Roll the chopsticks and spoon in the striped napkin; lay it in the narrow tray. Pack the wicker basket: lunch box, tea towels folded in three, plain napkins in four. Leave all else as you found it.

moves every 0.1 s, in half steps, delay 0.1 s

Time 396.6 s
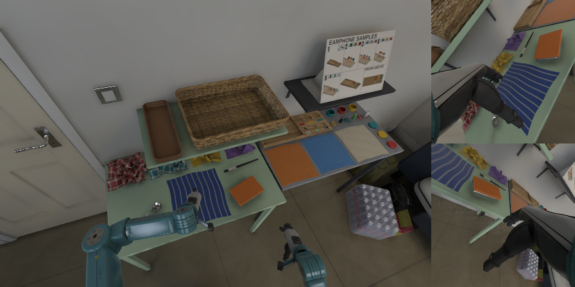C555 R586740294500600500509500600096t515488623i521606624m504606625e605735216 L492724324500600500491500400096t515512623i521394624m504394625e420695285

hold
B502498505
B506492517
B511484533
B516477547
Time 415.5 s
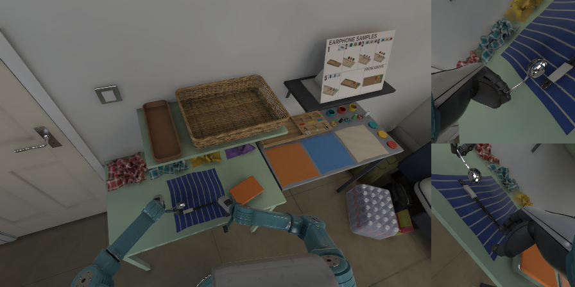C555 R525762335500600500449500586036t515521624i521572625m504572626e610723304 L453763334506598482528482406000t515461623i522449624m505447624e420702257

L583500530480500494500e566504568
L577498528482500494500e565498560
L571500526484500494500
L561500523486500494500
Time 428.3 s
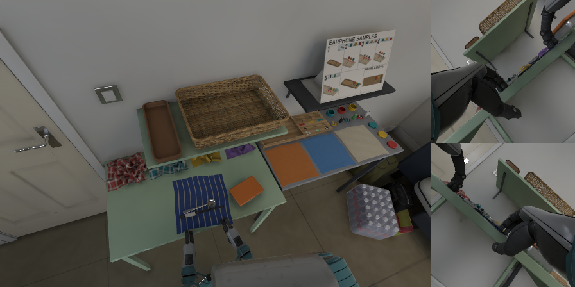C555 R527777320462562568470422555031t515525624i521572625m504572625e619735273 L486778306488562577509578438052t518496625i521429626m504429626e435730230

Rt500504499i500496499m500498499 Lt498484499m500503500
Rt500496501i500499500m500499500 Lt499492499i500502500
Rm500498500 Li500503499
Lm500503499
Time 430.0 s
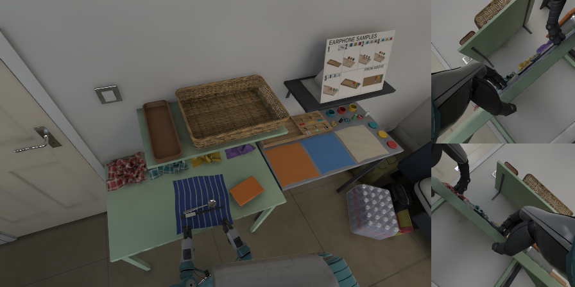C555 R527777320462561569471421554030t515525625i521569625m504570626e618735273 L483777310489568572511573433052t515487625i521420625m504420625e432728231

R500492502 L498510504m500496500e502500510
R498490502 L500514502
R498494506i500501500m500501500 L500514500
R498498508i500502501 L500514500t501499500i500502500m500502500
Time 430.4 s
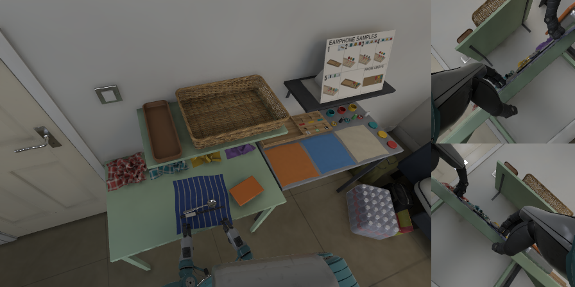C555 R527776320462562569470421554028t515525625i521567625m505568625e619735273 L483779311489569571510572432061t515491625i521415625m504415625e433728233

R498500510 Lt501496500i500503500m500501500
R496500508i500501500m499501500 L502504498t501493499i500505500m500503500
R498504506 L502504496500500500500
R500508502 L504502494502500500500t500495500i500507500m500504500
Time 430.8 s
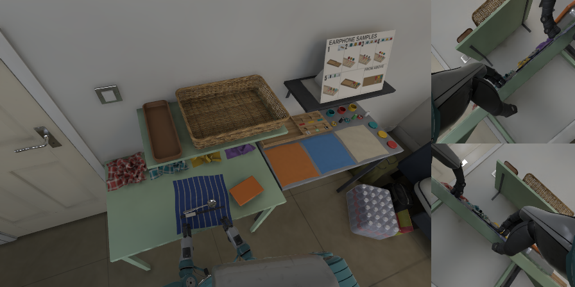C555 R526776322462562569470421554029t515525625i521569626m504569625e618735274 L483780311489569572510573432058t515487625i521414625m504415625e433728233

R500512500 L504502490504500500500t500497500i500507500m500505500
R500512500 L504502486504500500500t500496500i500507500m500505500
L506502486504500502500t500495500i500508500m500505500
R500506498 L506502486504500502500t499498500i500504500
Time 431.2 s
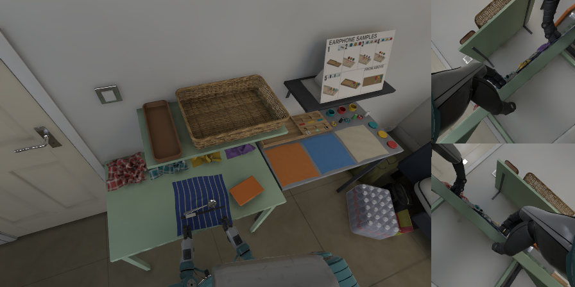C555 R526777322462561569471421554030t515525625i521570625m504570625e618735274 L483779310489566574511575435049t516482624i521418625m504418625e434729232

R502504496 L506502486504500502500i500501500m500505500
R502504494 L506502486504500500500t499498500i500499500m500505500
R502504492i500498500 L506500488504500500500t500498500m500505500
R504504492i500497500m501498501 L504498488504500500500t500497500m500506500
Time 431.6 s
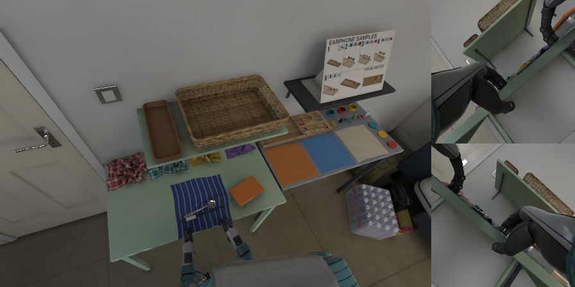C555 R526777321462561569471421554031t515525625i521571625m504571625e618735273 L484779307488563576510577437044t515480624i521420626m504421626e435730231

R504504492 L504498492t500497500m500506500
Rm501497500 L502498496502500500500m500506499
Ri500496499m500496499 Lm500507499
Lt500498500i500503500m500503499
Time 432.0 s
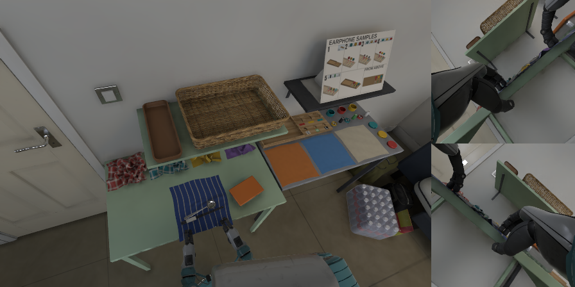C555 R527777320462561569471421554031t515525625i521571626m505571626e618735273 L485778306488562578510579439039t515476624i521419626m504425626e436730230

Lt501490498i499509499m500505499
Rm500496499 Lt502481495i499515498m500508498
Ri500496499m500496498 Lt502477492i499516497m501511497
Lt501485495m501511497
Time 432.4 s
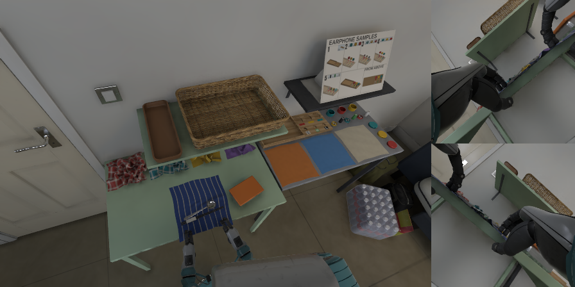C555 R527777320462561570471421554030t515525625i521570625m504570626e618735273 L485778306488561578510579440025t516467622i521427625m504426626e436730230

Lt500498500i500507499m500508498
Rm500496499 Lt498522507i501500502m500500501
Li501499502
hold
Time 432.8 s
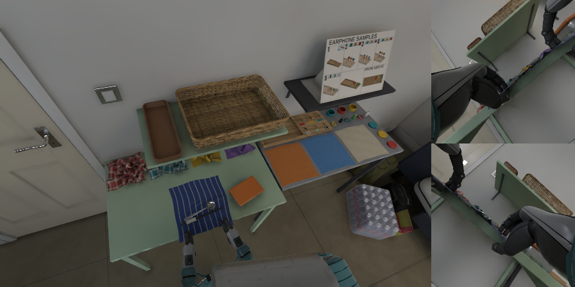C555 R527777320462561570471421553030t515525625i521569625m504569625e618735273 L485777306488561579510580440014t516459621i521431625m504430625e436730230

Lm500502500
Ri501497500 Lt500502500i500503500
Rt500502499m500498499 Lt500498500i500506499
R500504498500500500500t500503499i500499500m500499500 L498504502t500497500
Rt500507498i499496499m500498499 L498502504500500502500t501493499i499508498m500503499
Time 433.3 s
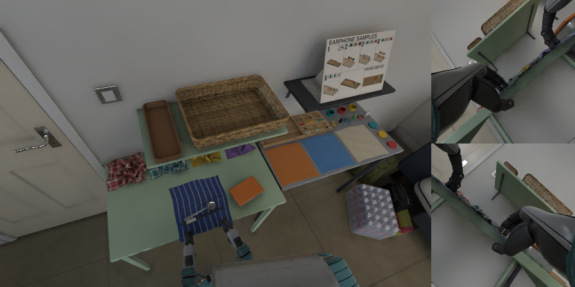C555 R527777320462561570471421553029t515525624i522569625m504569625e618735273 L485778305488561579510579440032t515475625i521428626m504428626e436730230

R500502498502500500500t500502500i499496500m500497500 L500502502502500502500t501492498i499508498m500503499
R500500498504500502500t500502501i500495500m500496500 L500500502504500500500i499508498m500503499
R500498500504498502500i500495500m500496500 L500500500504500500500t500495499i500508499
R500498500504498502500t500502501i500494500m500495500 L500498500504500502500m500502499
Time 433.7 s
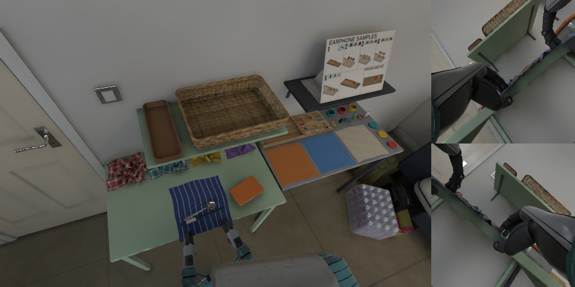C555 R527777320461559571472419552023t515529624i521568626m504567625e618735273 L485777306488559580509581442021t516467623i521432625m504431625e436730230

R500498498504500502500t500504500i500494500m500495500 L500498500504500502500t500496499i500507498m500502499
R500498498504500502500t500505500i500493500m500495500 L500498500504500502500t500495499i500507498m500503500
R500498500504500502500t500505500i500493499m500495500 L500496500504500500500t500495498i500507498m500503500
R500496500t500505500i500493499m500494500 L500494500504500500500t500495499i500506499
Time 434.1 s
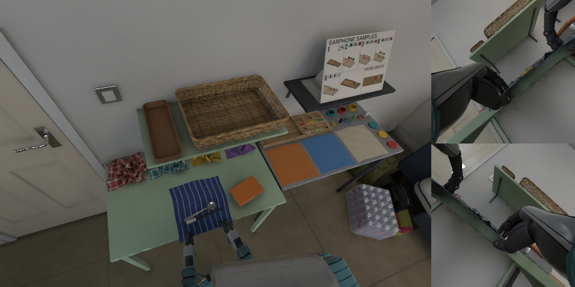C555 R527776320460556572473417549015t515533625i521563626m504563626e617735273 L485776306487556582509583444012t516462622i521437624m504434624e437731230

R498496500t500505500i500491499m500494500 Lt500495499i500506499m500503500
R500496502502500500500t500505499m500494499 L500496502t500495499i500505499
Rt500505500i500492499m500493499 L500496502502500500500t500495498i499506498m500504499
Rt499504500i499492499m500494500 Lt501494498i499507498m500504499
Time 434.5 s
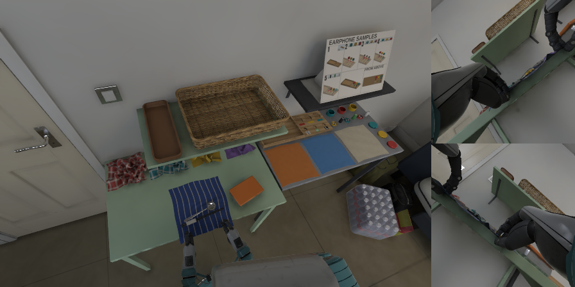C555 R526775320460554573473416548003t516538624i522557626m504557626e617735273 L485775306487555583509584446002t516457621i521442624m504437624e437731230

R500502500t499504500i499494499m500494500 Lt501493498
R500504500t500506500i499497499m500493499 Lt501492497i500508498m500503499
Rm500498498 Lt501490496i500509497m500503499
R500506502498500500500t500507499i500495499m500495498 Lt501489495i500510496m500503499
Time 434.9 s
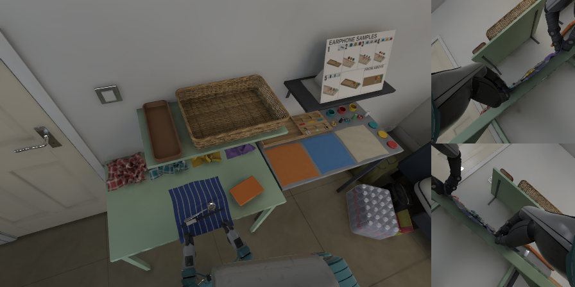C555 R526774320459554574474416547000t515541625i521554627m504554627e617735273 L485775306487554583509584447000t516456621i521443624m504441623e437731230

R500502502496500500500t501510496i499488496m501491496 L500498500496500500500t501488495i499511496
R500496502494500498500m501490497 L500494502494500500500t502487495i499512496m500502500
R500490504490500494500 L498486504490500498500t502486494i499513495m500502499
R500484504486500490500t501511497 L498480504484500498500t502485493i499514494m500503499
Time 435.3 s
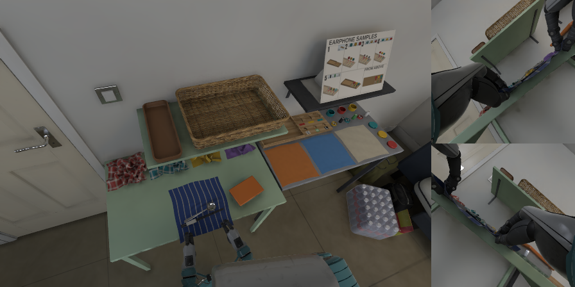C555 R526774320460556573473417549000t515541626i521552626m504552627e618735273 L485774306487556582509583445000t516455621i521443624m504443623e436730230

R498480502484502490500 L500478502482500498500t502484493m500503499e476482505
R498476502484500490500 L500478502482500496500
R498480502486500492500t501513496i499490496 L500480502484500496500i500515494m500503499
R500484504490500494500t502514495i499489496m500493496 L500484502488500498500t503484492
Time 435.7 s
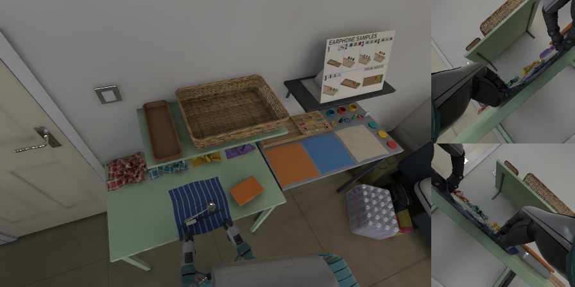C555 R526770320464566566468425558000t514540626i521551626m504551627e621734273 L485770307488566574510575435000t515455621i520443624m504444623e431727230

R500490502494500496500t502515495 L500490500492500498500
Rt502516494i499488495 Lt503483492m500504499
Rt502518494i499488495m501493496 L500500500500500500500
Rt502519494i498488495
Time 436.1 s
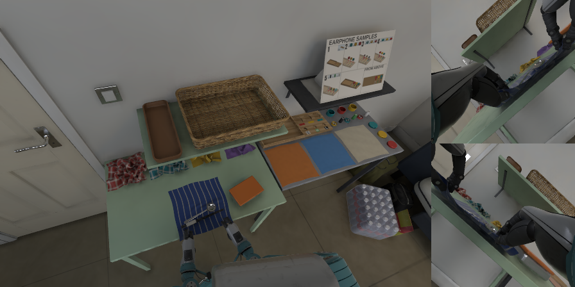C555 R526768321466571562466429562000t514540626i522550626m503550627e622733273 L485768307489571570511571430000t515455621i522444624m504445623e429726230

Rt502519493i497488495m501492496 L500500500i498515494
Rt502520493i497487495
Rt503521492i498486494
Rt503522492i498485494m501491496
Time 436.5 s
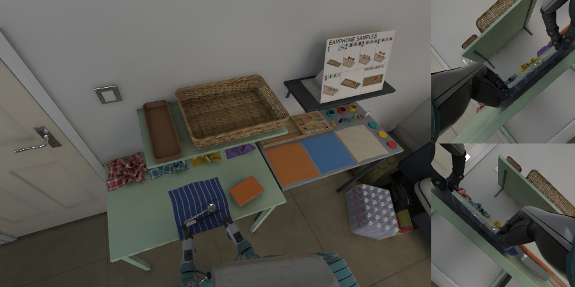C555 R526768321466570562466429562000t514541625i522550626m504551627e622733273 L485768307489571570511571430000t515454621i520445625m504445623e430726230

Rt503523491m501491495 Lt503482492i500516494
Rt504524490i498485493m501490495 Lm501504498
R500502500t504526490i500484493 Li500516493
Rt504528489i500483492m502490495 Lt504481491m501505498
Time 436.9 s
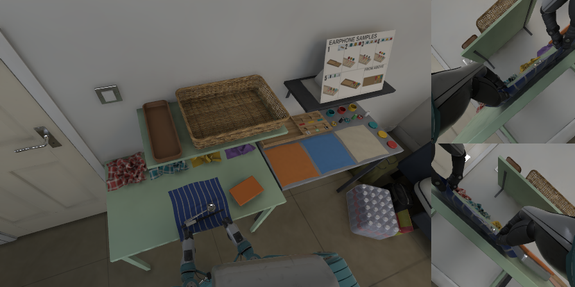C555 R526768321466570562466429561000t513540626i519550625m503550626e622733273 L485768307489571570511571430000t514455622i520445625m504445623e430726230

Ri497483492 Lm500505498
Rt503528488m502490494 Li501516493
hold
Rt503530487i496481491m500489494
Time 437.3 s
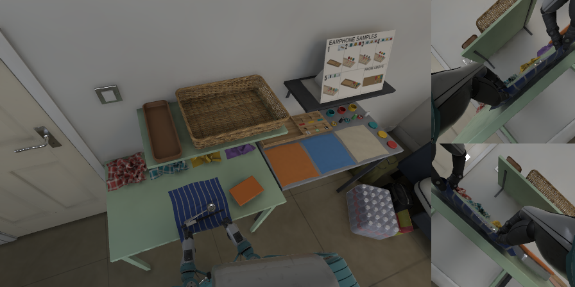C555 R526768321466570562466429562000t515542625i523549625m505550627e622733273 L485768307489571570511571430000t514455622i520445625m504445623e430726230

hold
hold
hold
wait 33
R498494508494500498500 L498496506494500500500
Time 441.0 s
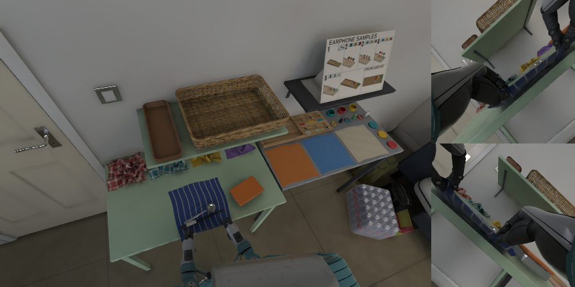C555 R526768321466570562466429562000t514542625i522549625m502548626e622733273 L485768307489571570511571430000t516454622i523446625m504447623e430726230

R494486516488500494500 L496490514488500498500
R493480524484500490500 L494486520482500496500
R491476526480500488500 L493484524478500497500
R491474530478500489500e489494540 L491484526474500497500
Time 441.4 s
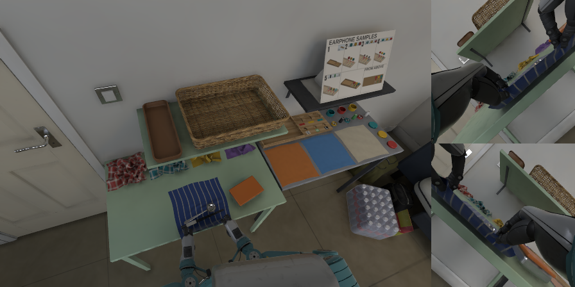C555 R525766324469576557463435567000t514542625i522549625m502547626e622732276 L485767309490576564512565425000t516454622i523446625m504447623e428724232

R489476532476500487500e483492548 L491484528472500497500
R489480534476500487500 L491486528472500495500
R489486532476500487500 L491490528474500495500
R489492528476500487500 L493494526474500497500
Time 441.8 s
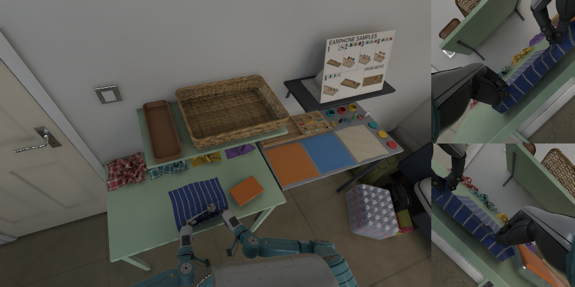C555 R523761330476587543458451576000t514543625i522549625m502547626e619731285 L483764314492587548514549414000t515454622i523445625m504447623e425720237

R491498528476500487500 L493498526472500497500e493478538
R491500530476500487500 L491500526472500495500e493474540
R489502530474500487500 L491500526472500495500
R489502528474500485500 L491500526472500495500
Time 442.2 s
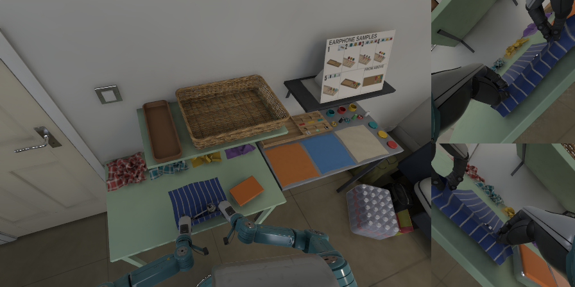C555 R521761335485595527454469583000t513543625i522550625m502548626e613729293 L481764319495595530515530406000t515454622i523445625m504447623e424716245

R489502528474500485500 L491502528470500495500
R491504528474500487500 L491502528470500495500
R491504528476500487500 L493502526472500497500
R491506526476500487500t505529487m503490494 L493502524472500497500
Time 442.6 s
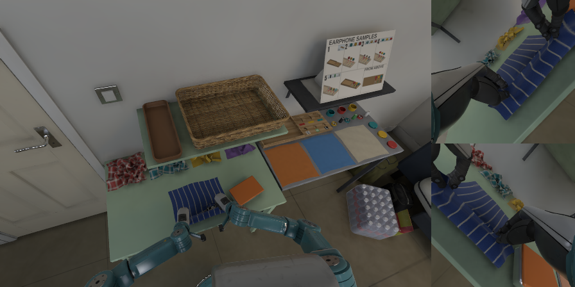C555 R520762341496600508452491587000t513544625i522550625m502548626e605726302 L480764324499600509515509402000t515453622i523445625m504447623e424712253

R491506526476500487500 L491504524472500495500
R491508524476500487500t505529487 L491506524474500495500
R491512524476500487500 L493508526474500497500
R493514526476502487500 L493510526472500497500
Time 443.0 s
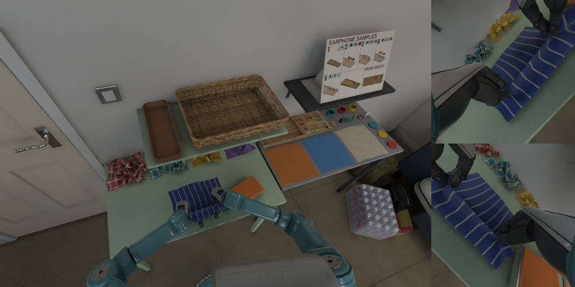C555 R518763345506599490452512587000t514544625i522550625m504548626e597723308 L478765329502599488515488402000t515453622i523445625m504447623e427708260

R491516526476500487500 L493512526470500495500
R491518524476500487500 L491514524472500495500e527482541
R491518524476500487500 L491514524474500497500
R493518522478500487500 L493514522476500497500
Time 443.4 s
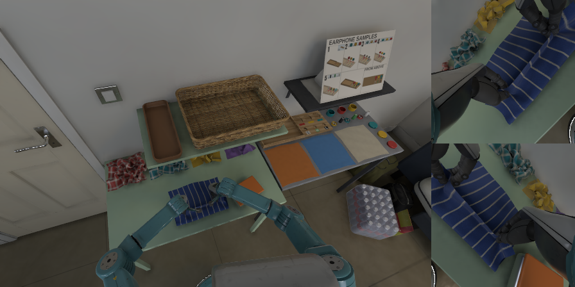C555 R516766350515595472454532583000t514544625i522550625m504549626e586718313 L477768333505594467514467407000t515453622i523445625m504447623e432705269

R494516518482500488500 L494512518478500497500
R496512514488500492500 L496508514484500498500
R498510510492500494500 L496506510490500498500
hold
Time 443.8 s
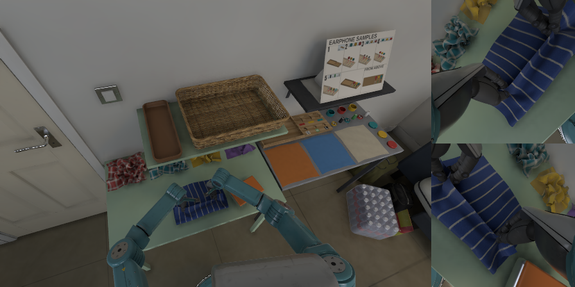C555 R515770353523588458458548577000t514544625i522550626m504549626e576713316 L476770337507588453513452413000t515453621i523446625m504447623e440703276

R498502502498500500500
R500500500
hold
hold
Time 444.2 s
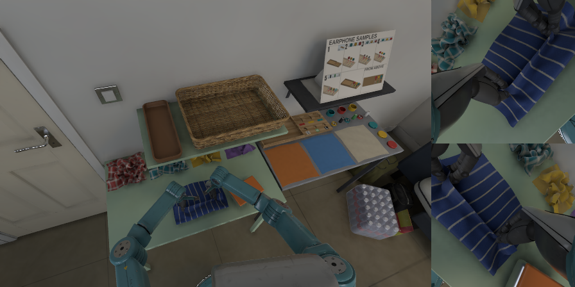C555 R515770354524587456458550576000t514544625i522550626m504549626e574712316 L475770337508587451513450414000t515453621i523446625m504447623e441703276

hold
hold
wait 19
Rm501489494 Lt503483492
R500500502t503521491i497485493m501492495 Lt502491496i497510496m500501500
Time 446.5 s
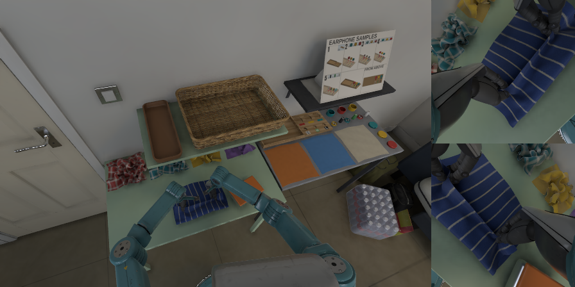C555 R515770354524587456458550576000t514544625i522550626m504549626e574712316 L475770337508587451513451414000t515453621i523446625m504447623e441703276

R500498502500502502500t502505497i499500499m501501498 L498500502500498498500t500504501i498501499m500497501
R500498502498502502500t501500499i498499499m502500499 L498500502500498496500t500511503i499497500m500495502
R500498502498502502500t501494500i497504500m501506500 L498498502500498496500t501516503i499493500m500492502
R498498504498502504500i497502499m501504499 L498496504500498496500i499495500m500496501
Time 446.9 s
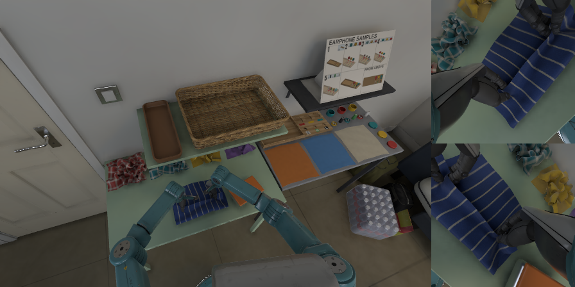C555 R515770354522587455458550576000t514544624i522553626m503550625e574712316 L475770338510587451513450414002t515460623i521444625m504443624e441703276

R498494508498504504500t501489500i497507499m501510500 L498494506502496496500i500495501m500496501
R500490510498506504500t501495500i498503499m500503500 L496490510502496496500t500502500i500498500m500498500
R498486512500506506500t500494500i500506500m500506500 L494486512502494496500t500502500i500497500m500497500
R498484514500508508500t500498500i501503501m500503500 L494484512504492494500i500498500
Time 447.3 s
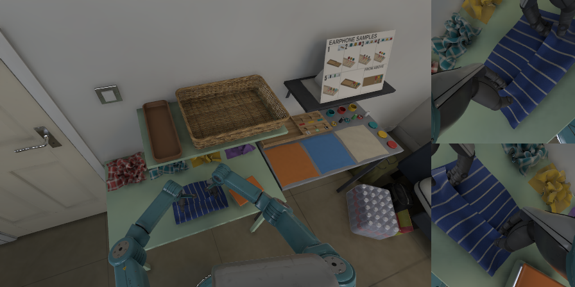C555 R514768356518587454459550577008t515535624i520558625m504558625e574712317 L475769339514587452514451414016t515469624i521438625m504438625e440703276

R500484514500510508500t500494500i501507501m500507500 L494484510506490494500t500503500i500497500m500497500
R500486510502508506500t500498500i501503500m500502500 L496486508506490496500
R504490500506508506500t500495500i501505500m500505500 L500488500510492500500t500503500i500497500m500497500
R508492490510508508500t500498500i500502500m500502500e540516495 L504492492514494502500
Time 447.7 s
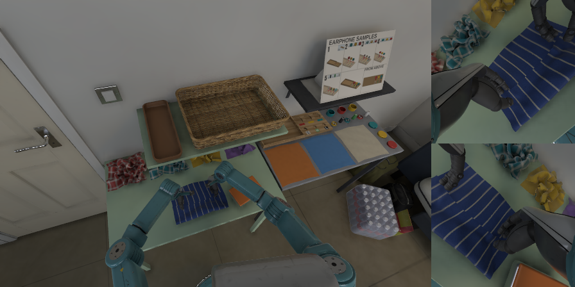C555 R514765358511588454461546580017t515531624i521563625m504563625e576712317 L474765342520588457519454413022t515472624i521435625m504435625e438702275

R512492480518508510500t500496500i500504500m500504500 L506494484518494502500t500504500i500496500m500496500
R513492472522506511500i500502500m500502500 L509494476524492503500t500502500i500498500m500498500
R517494464526506513500t500497500i500503500m500503500 L513492472530492505500t500504500i500496500m500496500
R519494460528508515500 L515494468532494507500t500502500i500498500m500498500
